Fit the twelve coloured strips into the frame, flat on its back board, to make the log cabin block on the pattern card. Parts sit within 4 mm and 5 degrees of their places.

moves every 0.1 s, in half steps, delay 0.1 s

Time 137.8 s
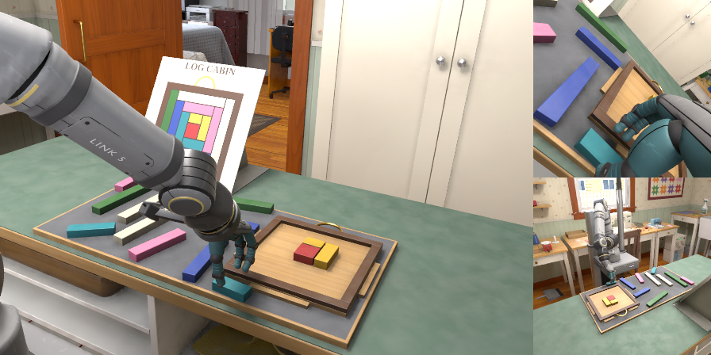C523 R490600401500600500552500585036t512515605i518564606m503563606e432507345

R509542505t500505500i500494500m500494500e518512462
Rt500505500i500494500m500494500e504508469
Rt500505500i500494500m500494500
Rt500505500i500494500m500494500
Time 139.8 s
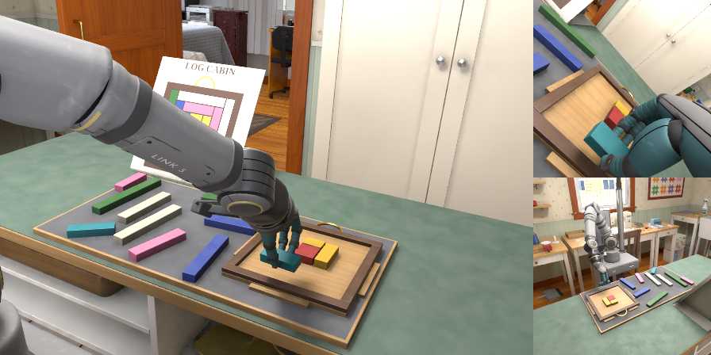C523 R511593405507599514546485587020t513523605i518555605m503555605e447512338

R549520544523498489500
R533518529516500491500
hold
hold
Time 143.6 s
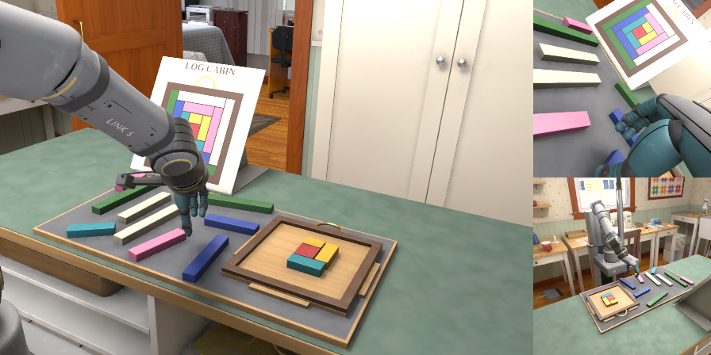C523 R469593429502600508511492599043t513512605i517567605m503567605e439508346

R340516553486470504500e454494491
R346512550492470503500e472498483
R354512550495470503500
R372516544497474503500
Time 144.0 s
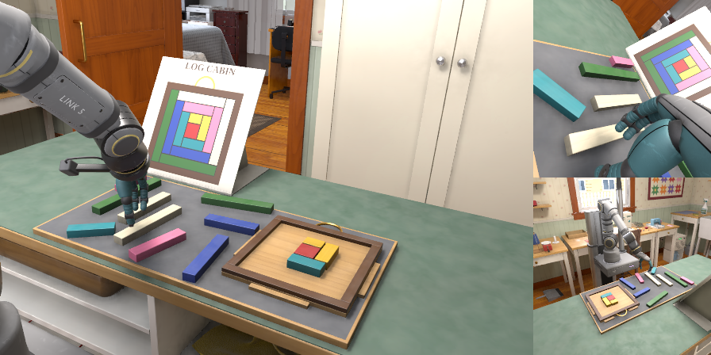C523 R442594436501600500495500600043t513512605i517567605m503567605e428506353

R395526537499478501500
R428536530499484501500
R457544521499488501500
R482538514
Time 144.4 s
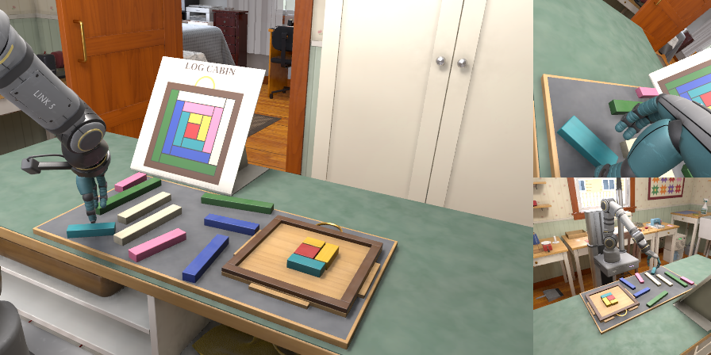C523 R425597441501600499483501599043t513512605i517567605m503567605e425505357

hold
R505520507
hold
hold
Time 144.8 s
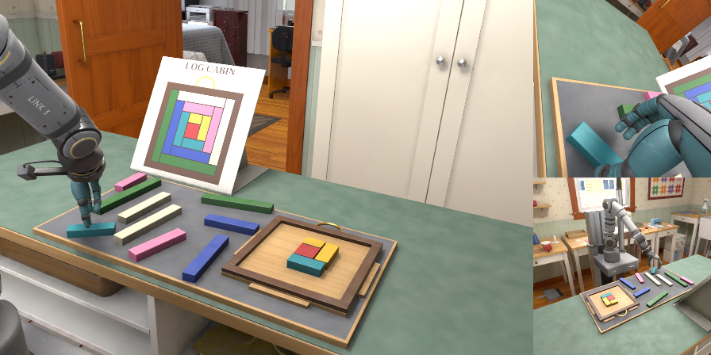C523 R423599442501600499481501598043t513512605i517567605m503567605e423505361

hold
R506534508500498503500t500506500i500495500m500495500
R505550507
R505556507i500495500
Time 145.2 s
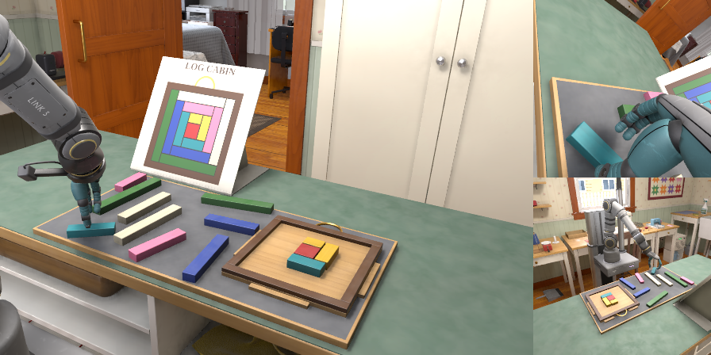C523 R423600442500600499481501598039t513514605i517565605m503565605e423505361

R506546505500500500500t500505500i500495500m500495500
Rt500505500i500495500m500496500
R506520502t500505500i500495500m500495500
Rt500505500i500495500m500495500
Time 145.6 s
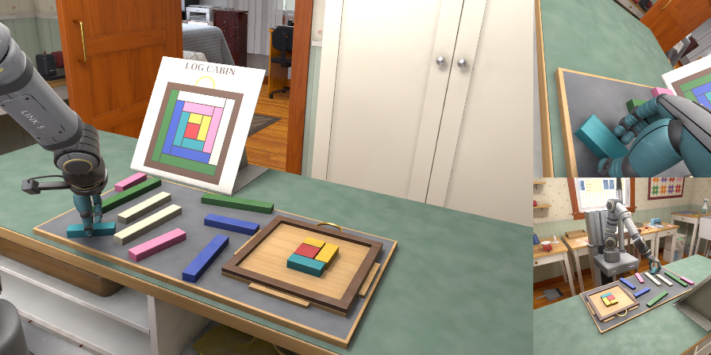C523 R423605442500600500480500598027t513520605i517559605m503559605e420506366

Rt500505500i500495500m500496500
Rt500505500i500495500m500495500
Rt500502499i500498499m501500500
Rt500506498i500496498m500499499
R504510504t501508497i500495498
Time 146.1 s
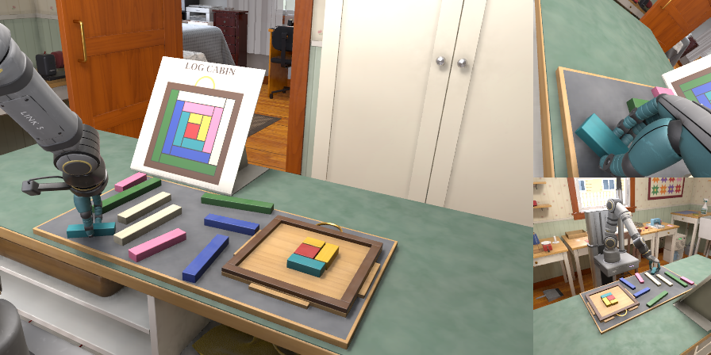C523 R423605442500600500480500598021t513522605i517555606m503556605e420506366

R503496505i500495499m500498499
R510476506
R530454505500498500500
R559444499500496500500t500507499
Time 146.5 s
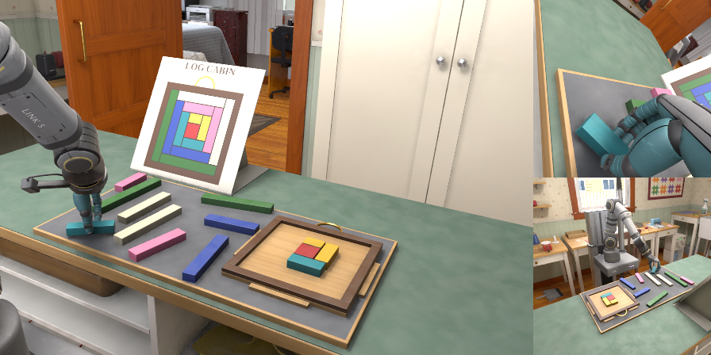C523 R423603442500600499480501598020t513523604i518555605m503556605e421506364

R600458493497490500500
R634480488494486500500
R658500485490480499500
R668506483490476499500
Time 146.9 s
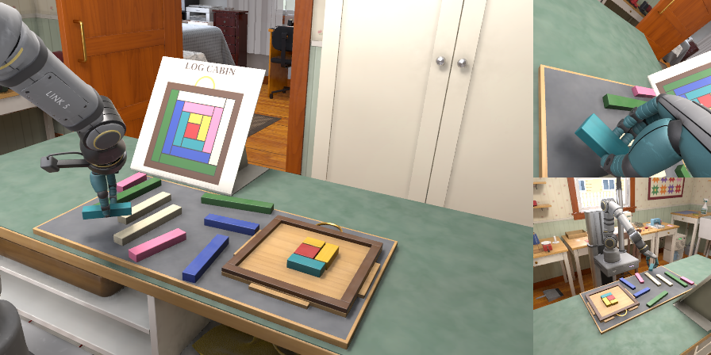C523 R434594440501600500476501597020t513523604i518555605m503556605e426505359

R669504481490470496500e474516589
R669500481490464494500e487530608
R665500480488458492500e514544611
R665500480487454491500e551550593
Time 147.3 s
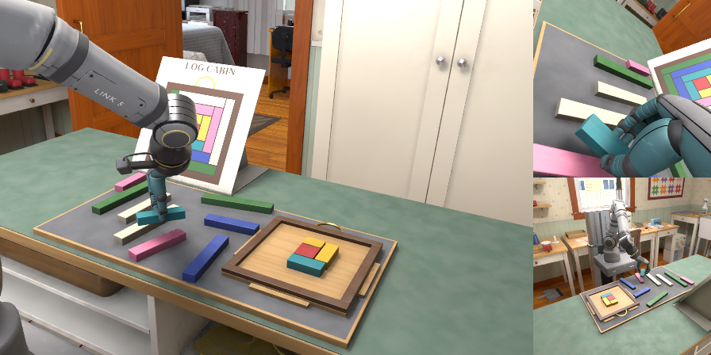C523 R460594436502600494461506592020t512523605i518555605m503556605e421510378

R664500477485450490500e575556575
R662502480484446488500
R655502479484444485500
R643504483485444484500
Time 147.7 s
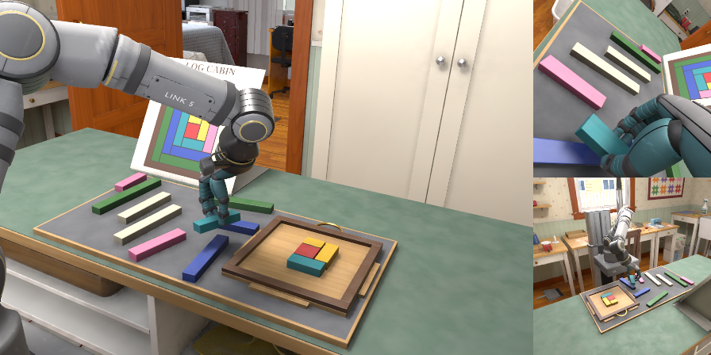C523 R485594432509599488439515577020t512523605i518555605m503556605e433522396

R627506484486448482500t502507499
R608510489491454484500
R582516495492462485500
R558520498494472489500
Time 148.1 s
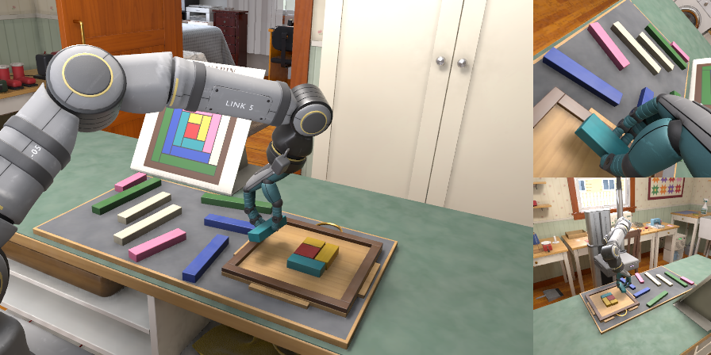C523 R506594429522596485421526555020t513523605i518555605m503556605e449534400

R536516502497482492500
hold
hold
R506502505
